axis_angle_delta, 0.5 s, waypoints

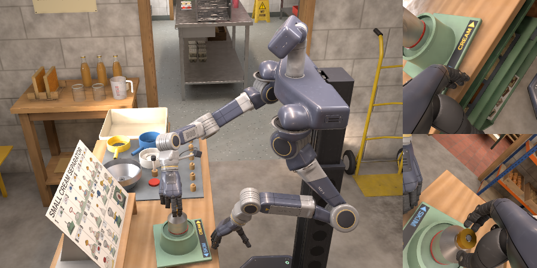R 461 213 172, 0 0 -100, -7 100 0, 39, tips 14 20 124, 24 74 126, 6 74 125, -10 40 66, -21 39 59. L 264 256 38, -23 7 -97, -89 39 23, 96, tips 15 12 123, 21 -106 124, 4 -106 125, -13 -107 122, -28 -104 102. Base. Camera 380 1322 1093, -1 -87 -49, -100 2 -2

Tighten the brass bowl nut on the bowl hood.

right position: -0.1 0.1 0.0; rotation: 0.10 0.15 0.98 2.1; gripper: 2.8; thumb: 0.0 0.8 0.0; index: 0.0 -0.9 0.0; middle: 0.0 -0.8 0.0; ring: 0.0 0.0 -0.1; little: 0.0 0.0 -0.1
left position: -0.1 0.0 0.0; rotation: -0.94 -0.28 0.18 0.1
